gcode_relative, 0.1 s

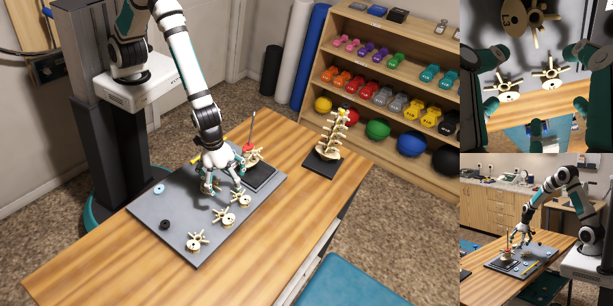R 589 -147 121, 25 10 -96, 91 33 27, 106, tips 0 -61 146, 58 -19 147, 36 49 147, -36 49 146, -58 -19 147. Base. Camera 943 -790 921, -35 65 -68, 84 54 8

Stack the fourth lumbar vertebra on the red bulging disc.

G91 G1 X1.1 Y-0.7 Z-1.7 A-0.1 B0.4 C-6.8 S106.0
